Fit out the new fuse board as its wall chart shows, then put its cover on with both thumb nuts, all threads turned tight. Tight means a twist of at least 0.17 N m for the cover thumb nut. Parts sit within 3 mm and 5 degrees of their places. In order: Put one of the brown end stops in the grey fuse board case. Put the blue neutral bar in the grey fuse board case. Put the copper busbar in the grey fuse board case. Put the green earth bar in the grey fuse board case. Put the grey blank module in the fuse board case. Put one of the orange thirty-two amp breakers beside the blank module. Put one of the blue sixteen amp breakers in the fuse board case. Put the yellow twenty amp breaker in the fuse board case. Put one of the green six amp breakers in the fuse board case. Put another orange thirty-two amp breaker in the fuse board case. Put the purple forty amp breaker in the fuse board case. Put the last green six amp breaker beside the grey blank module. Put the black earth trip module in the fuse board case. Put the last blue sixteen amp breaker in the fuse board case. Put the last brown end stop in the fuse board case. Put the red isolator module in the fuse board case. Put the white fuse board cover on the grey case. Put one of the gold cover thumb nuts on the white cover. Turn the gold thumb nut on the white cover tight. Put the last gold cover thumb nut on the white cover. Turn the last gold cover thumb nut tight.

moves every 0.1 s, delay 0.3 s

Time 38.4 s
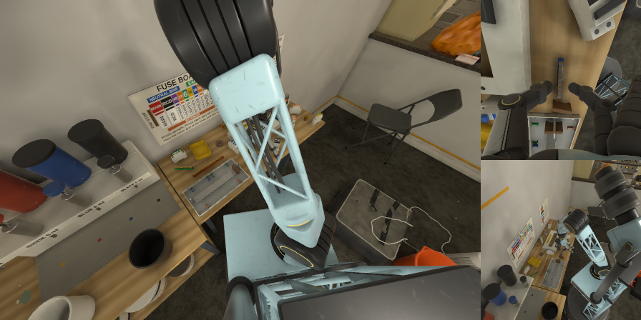C556 R522676379504600496572494430026t500474676i530625657m500524678r470625657e494520311

Rt500501500
Ri500501499m500502501r500501499
Rr500503497
Rr500503497
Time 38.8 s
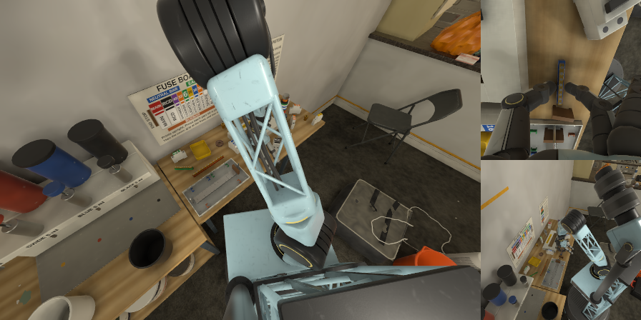C556 R522681379504600496572494430015t500479676i530624658m500517677r470624658e493522314

Rr500505496
hold
Rt500501500m500498500r500505496
Rt500505500m500495500
R500499500m500495500
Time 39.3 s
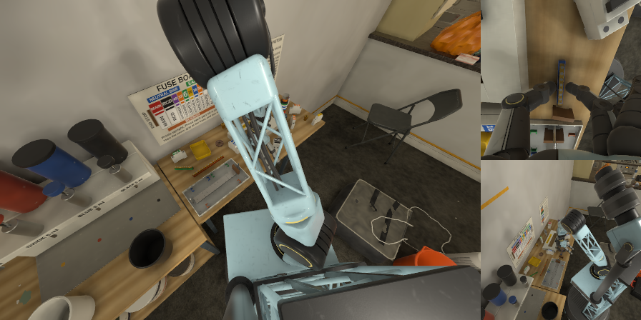C556 R522681379504600496572494430017t500479676i530625656m500519678r470620661e493522314

Rt500505500m500495500
Rt500505500m500495500
Rt500505500m500495500
Rt500501500m500498499
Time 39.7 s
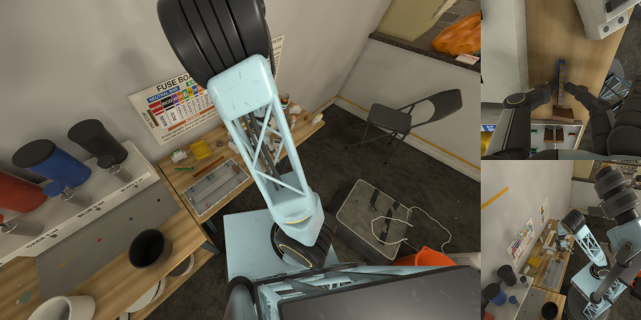C556 R522681379504600496572494430010t500482676i530625657m500515678r470624657e493522314

Rt500504498i500497503m500492496r500498502
Rt500508496i500493506m500485493r500494505
R501500499t500511495i500493506m500482492r500493506
Ri500492506r500492506
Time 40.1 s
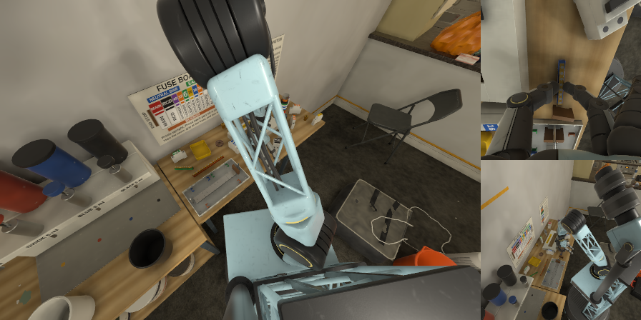C556 R522681379504600496572494430005t500485676i530625657m500513679r470625657e493522314

R500498500i500492506r500492506
R500491501i500492506r500492506
R499482500i500492505r500492505
R496467497500495500500i500492505r500492505
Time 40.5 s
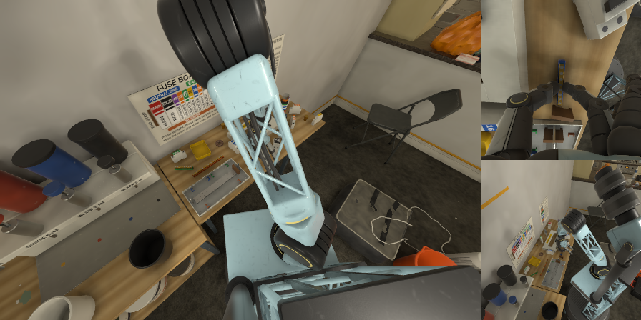C556 R522681378504600496572494430002t500486675i530618663m500512678r470618663e493522314

R490456494500489500500i500492505r500492505
R480457488500476500500i500492505r500492505
R471467482500465500500i500493504r500492504
R465481479500458500500
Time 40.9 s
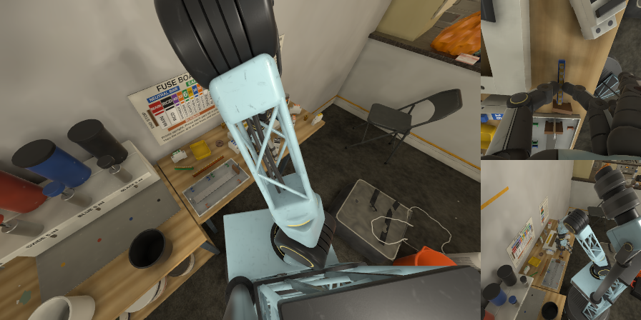C557 R521674378504600496573494432002t500486675i530608670m500512678r470608670e496518308

R463491477500456500500
R462497478499455500500i500498501r500496501
R463499478499455501500
R463500478499455501500
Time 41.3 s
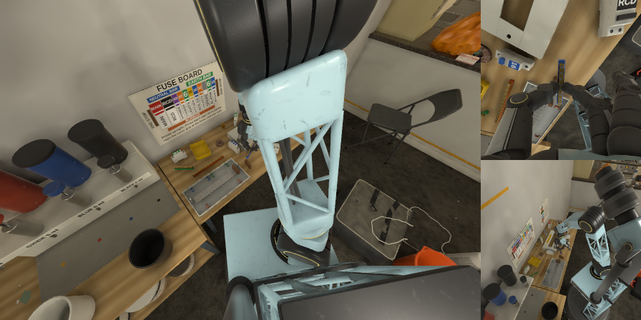C556 R511660372505600499595495470002t500486675i530600675m500511678r470598675e508508291

R464500477499456501500
R463500477499456501500
R463500478499456501500
R463499478499456501500
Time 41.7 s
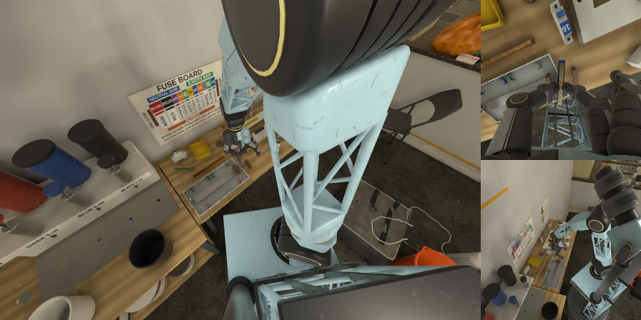C556 R495659362505600502594495535002t500486675i530598675m500511678r470594676e514505286

R463499478499456501500
R464500478499455501500
R464500478499455500500e494501496
R464501478499456500500e492501496
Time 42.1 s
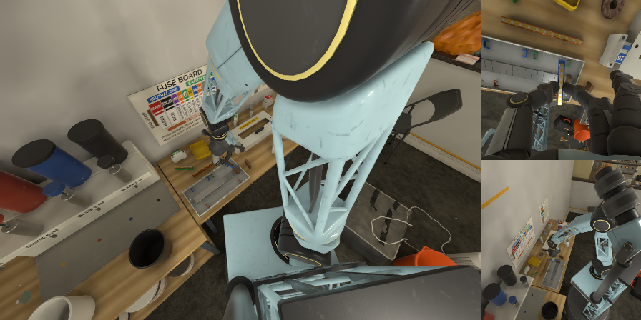C556 R480659353503600504554495584002t500486675i530598675m500511678r470594676e517504283

R463503477499456500500
R465510479499457501500
R467518481499460501500
R475529485499470501500
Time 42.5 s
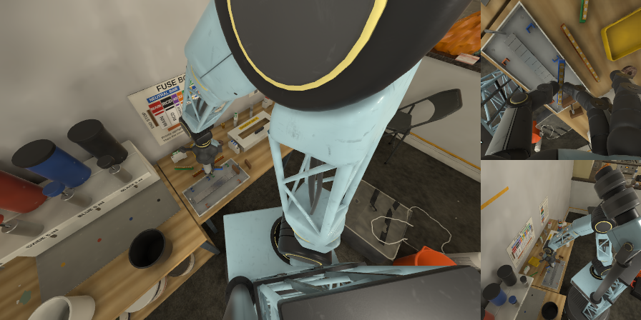C556 R465659344501600504492496600002t500486675i530598675m500511678r470594676e515505282

R484535490499480500500
R494531496500491500500
R499521499
R501511500500500501500
